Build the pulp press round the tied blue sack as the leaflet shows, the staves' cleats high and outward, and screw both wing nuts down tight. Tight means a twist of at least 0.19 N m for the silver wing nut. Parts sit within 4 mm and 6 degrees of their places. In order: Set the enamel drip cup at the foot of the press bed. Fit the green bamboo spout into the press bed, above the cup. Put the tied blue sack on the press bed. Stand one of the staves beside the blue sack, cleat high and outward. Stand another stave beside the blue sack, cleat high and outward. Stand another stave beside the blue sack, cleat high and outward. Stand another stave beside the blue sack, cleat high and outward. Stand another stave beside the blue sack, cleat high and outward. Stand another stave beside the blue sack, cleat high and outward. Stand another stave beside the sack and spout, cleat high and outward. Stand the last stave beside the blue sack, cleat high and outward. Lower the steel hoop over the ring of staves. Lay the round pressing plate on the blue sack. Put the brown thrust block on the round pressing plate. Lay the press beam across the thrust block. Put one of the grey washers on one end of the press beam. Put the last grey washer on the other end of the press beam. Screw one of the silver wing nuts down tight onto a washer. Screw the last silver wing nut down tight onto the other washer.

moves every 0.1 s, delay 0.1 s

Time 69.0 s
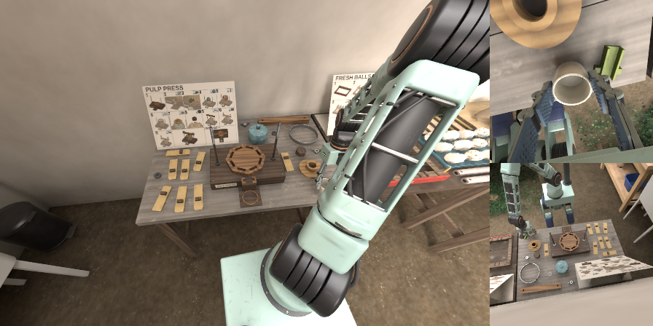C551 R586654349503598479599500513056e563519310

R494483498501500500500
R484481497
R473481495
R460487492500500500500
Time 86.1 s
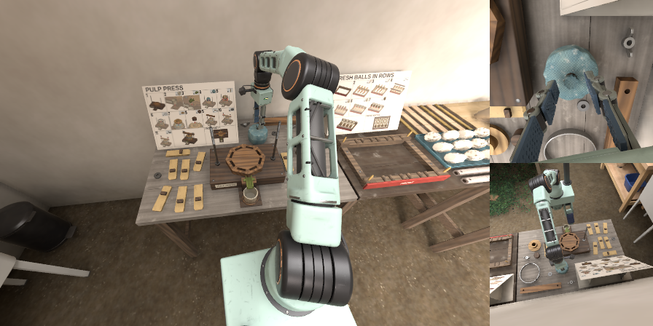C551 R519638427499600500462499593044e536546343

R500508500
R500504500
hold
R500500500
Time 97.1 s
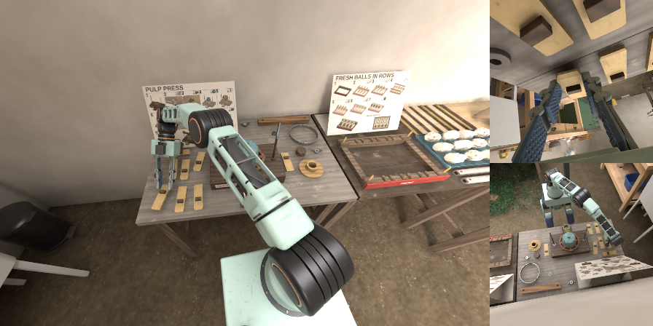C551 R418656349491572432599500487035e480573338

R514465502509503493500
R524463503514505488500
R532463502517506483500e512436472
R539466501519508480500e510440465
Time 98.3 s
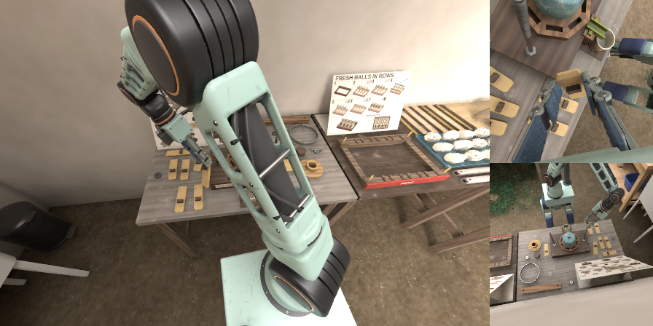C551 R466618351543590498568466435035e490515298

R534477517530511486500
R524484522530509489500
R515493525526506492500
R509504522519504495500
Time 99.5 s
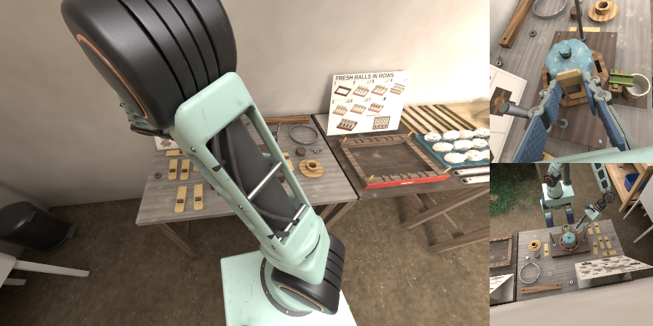C551 R483618365562570536550500413035e485514289

hold
R500501500501500500500
hold
R501502500501500501500
R501503501
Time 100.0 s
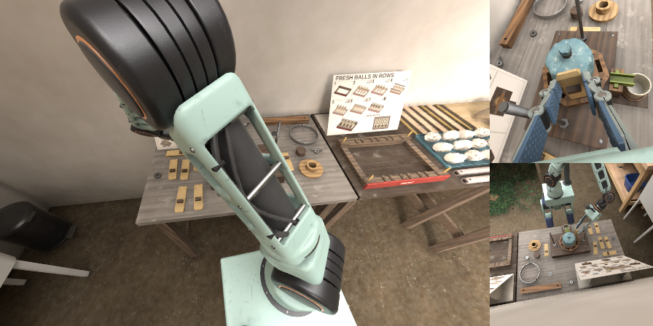C551 R483618365562570536550500413035e485514289

R501504501501499501500
R500506500
R500509500
R500511500
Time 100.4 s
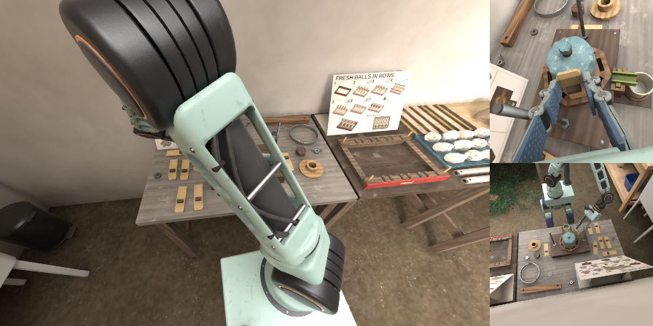C551 R484620366561570538551502414035e485514289

R500512500
R500512500
R500509500
R500505500
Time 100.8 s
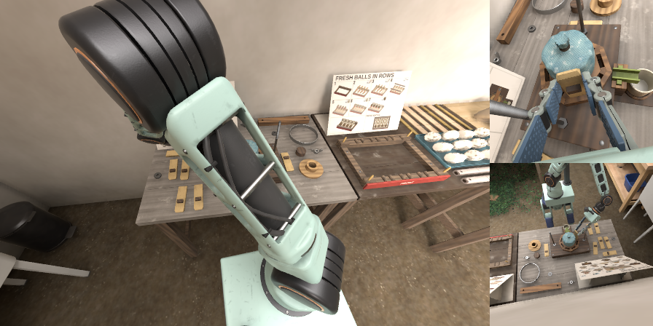C551 R484625366561570538551502414035e482516291

R500502500
hold
hold
R500502500500500500514
R500502500500500500506
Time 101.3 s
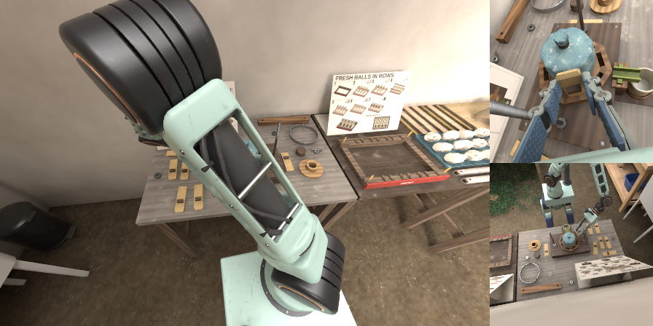C551 R484626366561570538551502414035e482517291

hold
hold
hold
hold
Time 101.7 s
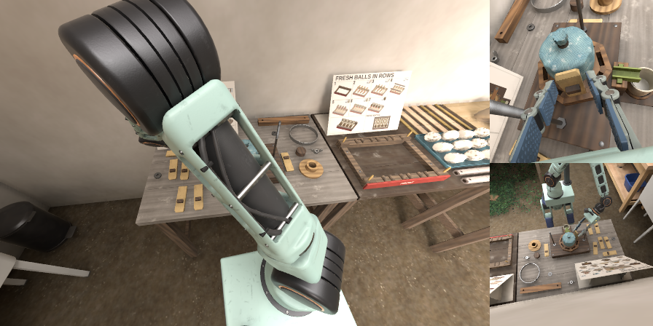C551 R484627366561570538551502414049e482517291

hold
hold
R499499499
R498497498
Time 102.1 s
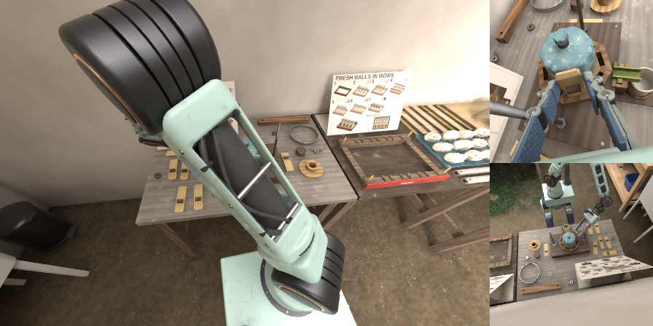C551 R484627366561570538551502414041e482517291

R496493496
R495488494
R493484489498498499505
R491483485496495497500
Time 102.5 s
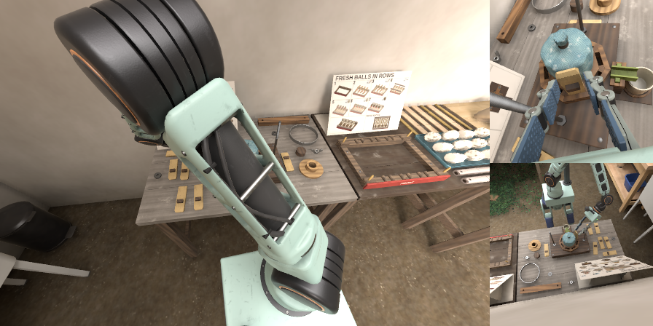C551 R482623364561570538551502414041e483515289

R489487481493490494500
R487494479489484490500
R485503479485478486500
R483511481483474483500
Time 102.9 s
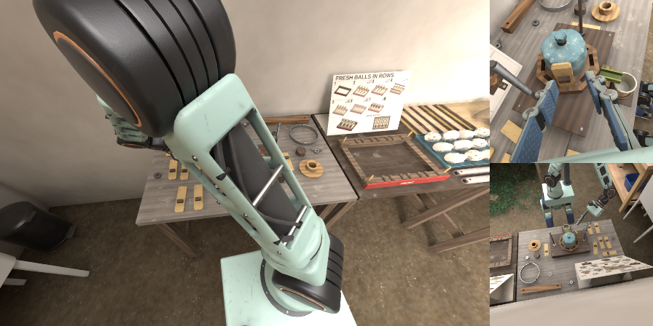C551 R477618356561569540563489423046e485513285

R482515485481471481500
R480517488481470480500
R479517492482469479500
R478515496483469479500
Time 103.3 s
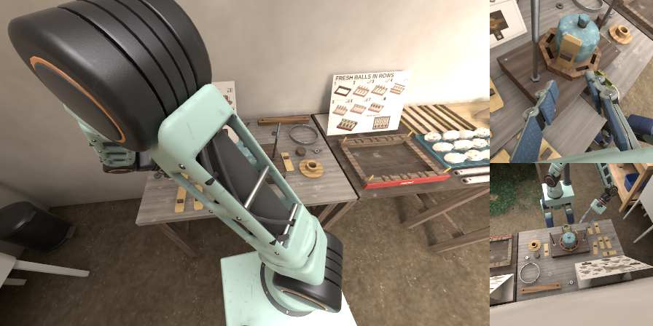C551 R470624349561563548579452463046e479516284

R476513501483468479500
R475510505485469479500
R473509509487468478500
R471507512488467477500
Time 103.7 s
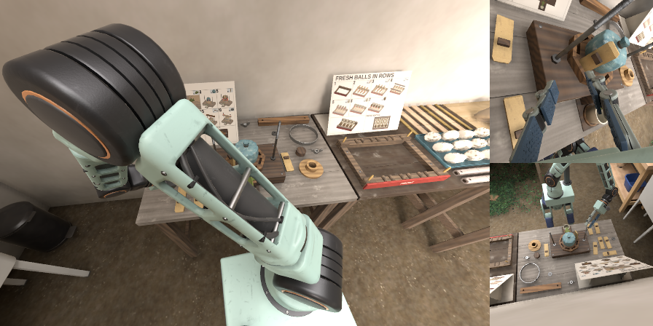C551 R459629349555558561564425513046e473521285

R472505514490468477500
R473504516491469476500
R472504516492469475500
R472505516493468474500
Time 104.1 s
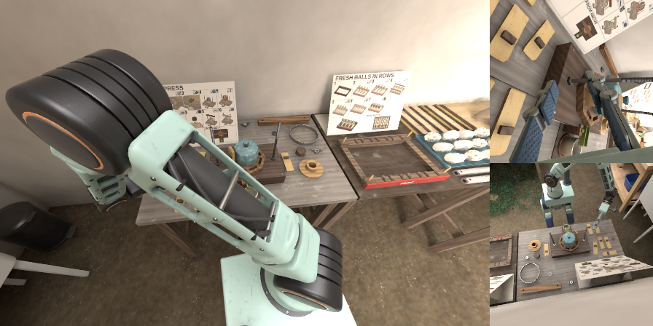C551 R447632355541551575519414548046e468526286

R474505514494469473500
R476507512495469472500
R477508510496469472500
R479510507497470472500
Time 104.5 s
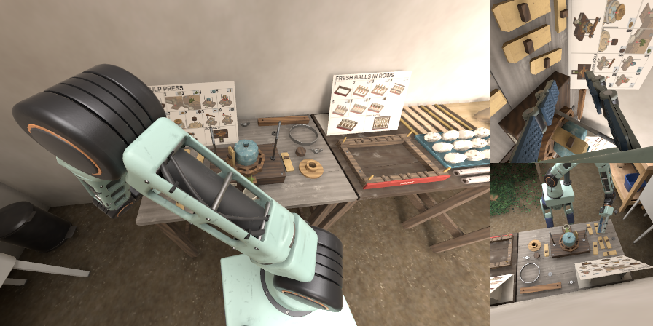C551 R435635361523545586460424551046e465529286

R480512505498470470500
R481514504499471469500
R482515502501473471500
R484519500502473472500
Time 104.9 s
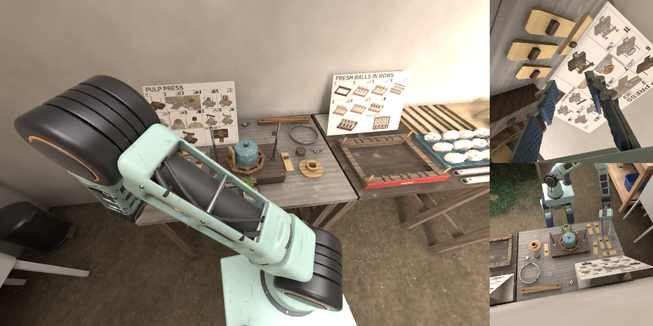C551 R426640364503542591414454524046e463532286

R486520499503475474500
R490520498503480479500
R493517498502486485500
R495513499501491491500
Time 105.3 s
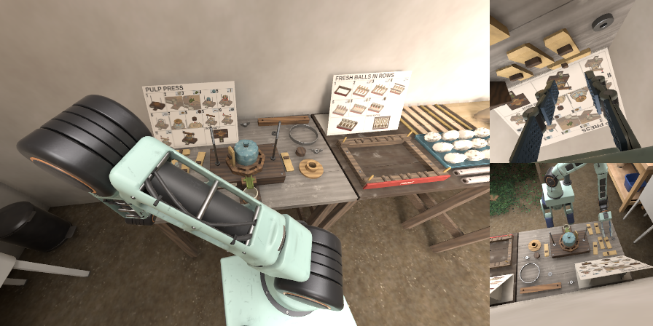C551 R420648364486541590401491489046e458538286

R497508499501495496500
hold
R500500500
hold
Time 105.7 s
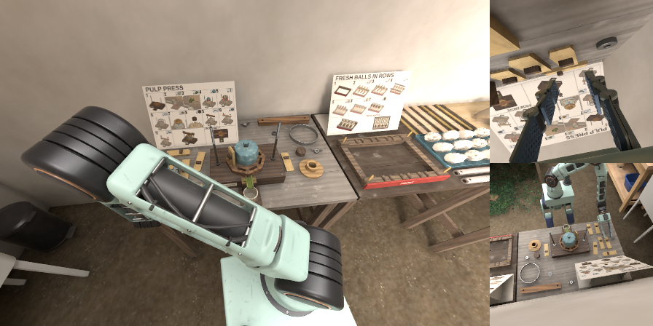C551 R419652363482540590402500480046e456540286

hold
R500503500500500500497
R500506500
R501511501
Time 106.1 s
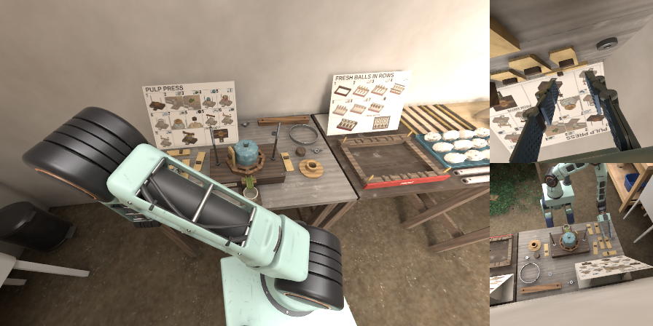C551 R419652363482540590402500480046e456541286

R501515501
R500516500
R500515500
R500511500
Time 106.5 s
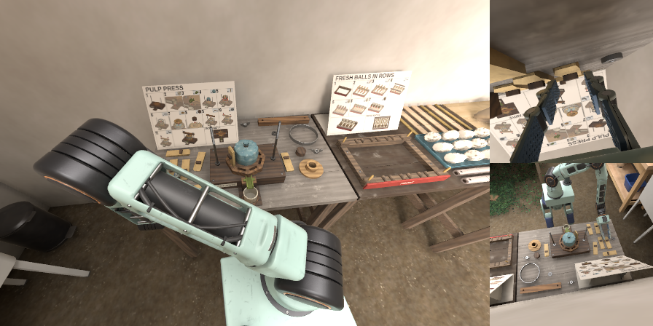C551 R419659363482540590402500481043e454546287

R500507500
R500502499499500500500
hold
R500500500
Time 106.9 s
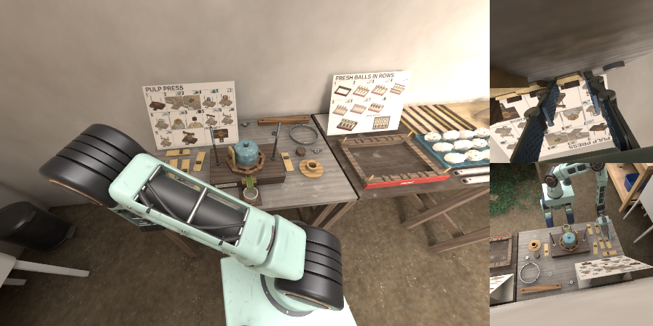C551 R419661363482541589402499481043e452548287

hold
R500500500500500500484
hold
hold
hold
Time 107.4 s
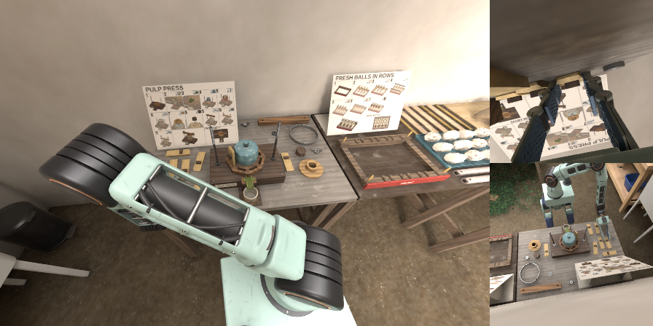C551 R419661363482541589402499481035e452548288

hold
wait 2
R500500500500500500490
hold
hold
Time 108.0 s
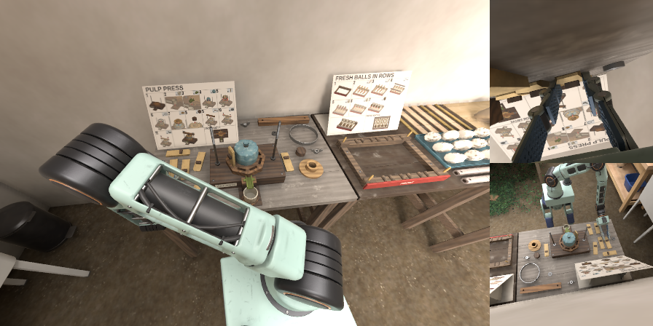C551 R419661363482541589402499481035e452548288

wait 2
R500497500
R500493500
R501485501500501500500
R502478502499502500500
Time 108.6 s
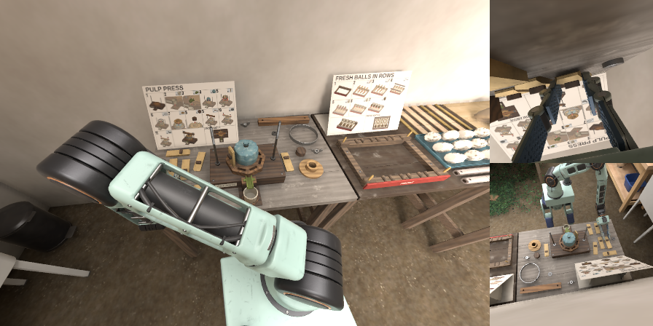C551 R419660363482541589402499481035e453547287

R505471506496503500500
R509465510493505500500
R516460516490508500500
R521458520487511500500
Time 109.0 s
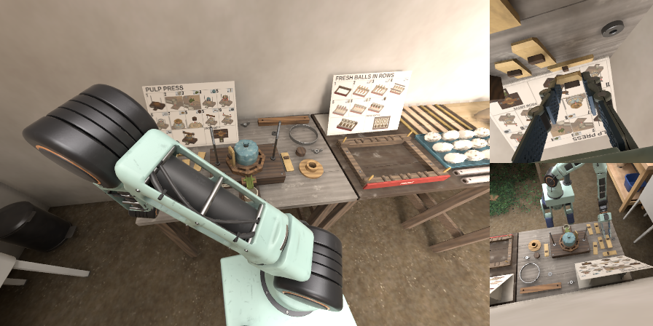C551 R421648366486546588401499485035e461535287

R526460524484513500500
R528462526483514500500
R531465527483514501500
R534469528482513501500
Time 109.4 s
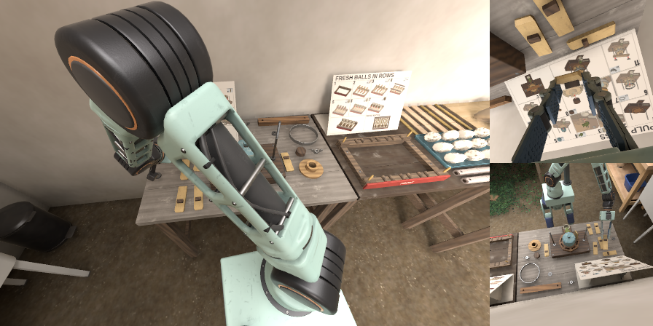C551 R434628377503567574400497506035e479518291

R540473529481512501500
R543478528480510501500
R548482526479508502500
R551485524477506504500
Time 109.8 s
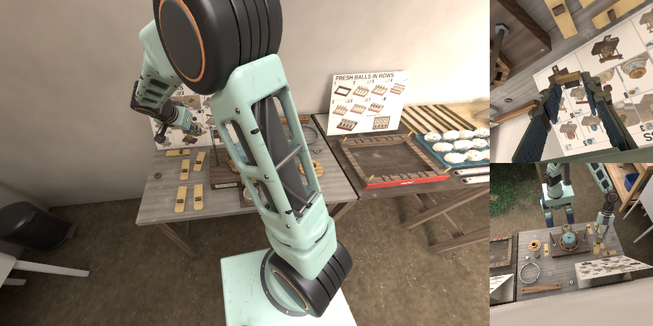C551 R451617389512585551403500524035e496513300

R553488521476504505500
R555491518475502506500
R556493514475501507500
R555493510475500507500
